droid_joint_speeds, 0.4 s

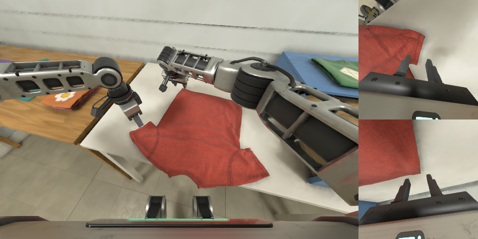R joints 80 -7 -90 43 51 -76 78, 640 -5 847, 49 -21 -85, 38 92 -1, 43. L joints 88 49 -98 113 84 -76 13, 410 168 845, 5 -7 -100, 79 61 -1, 41. Torso joints 352. Base. Head 0 52. Camera 116 0 1218, 62 0 -78, 0 -100 0

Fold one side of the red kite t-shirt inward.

[-0.03, -0.17, 0.02, -0.36, 0.02, 0.12, -0.12, 0.61, -0.01, -0.01, 0.00, -0.01, -0.01, 0.01, -0.01, 0.63, 0.000, 0.000, 0.000, 0.000, 0.00, 0.00]
